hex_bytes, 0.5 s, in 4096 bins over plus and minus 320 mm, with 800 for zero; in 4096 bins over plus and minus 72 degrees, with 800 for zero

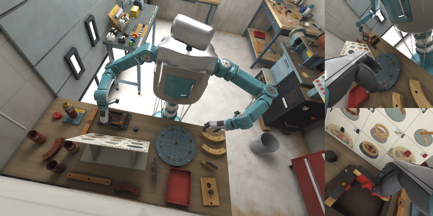R -261 941 484, 13 96 25, -16 27 -95, 13, tips 15 31 124, 21 59 126, 4 60 125. L 401 814 388, 0 100 0, 99 0 -16, 44, tips 16 -18 124, 21 -77 126, 4 -76 125. Base. Camera 1877, 10 83 55, 99 -11 0

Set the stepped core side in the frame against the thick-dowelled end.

81480A87172579B817FEA8008008008008008008008008008008008008008008008BA800800800800800800800800800800800800
